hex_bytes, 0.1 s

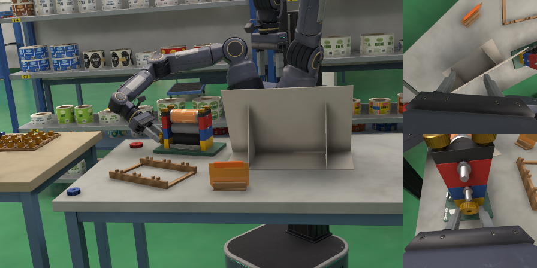R -200 516 1925, 72 62 -31, -40 0 -92, 41. L 197 241 1587, 0 100 0, -62 0 79, 66. Base. Camera 565, -2 26 97, 100 8 0

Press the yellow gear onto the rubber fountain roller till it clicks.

816805815800800800B7F800800800800800800655800800800
